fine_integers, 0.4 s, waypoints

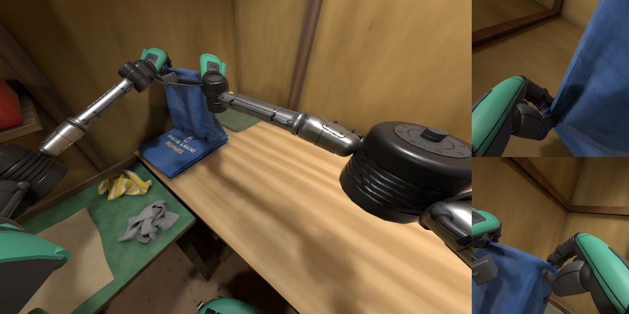R 656 304 1130, 63 56 -54, 63 4 77, 1, tips 18 44 122, 19 61 127, 5 58 126, -13 51 122, -27 53 109. L 740 509 1126, 73 40 -56, -63 8 -77, 2, tips 15 -42 123, 25 -57 126, 3 -60 127, -12 -49 122, -28 -51 109. Base. Head 17 34. Camera 148 26 1283, 70 24 -67, 29 -96 -4
65572,30401,112988,15045,21061,13794,87,1801,4381,12203,1901,6107,12651,465,5828,12565,-1280,5113,12197,-2732,5260,10900,74044,50898,112645,-16381,14473,-3907,172,1465,-4160,12281,2498,-5676,12639,320,-5989,12725,-1247,-4887,12185,-2782,-5094,10907,0,0,0,3000,5997

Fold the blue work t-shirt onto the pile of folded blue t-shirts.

64051,31039,111358,15285,21266,13606,0,1982,7053,10738,1942,3700,11654,452,4803,12078,-1250,5135,12117,-2725,5256,10901,72548,51659,110796,-16391,14811,-3713,0,1919,-7208,10687,1962,-3561,11709,427,-4535,11982,-1247,-4882,12186,-2774,-5090,10908,15,2,2,2997,6001
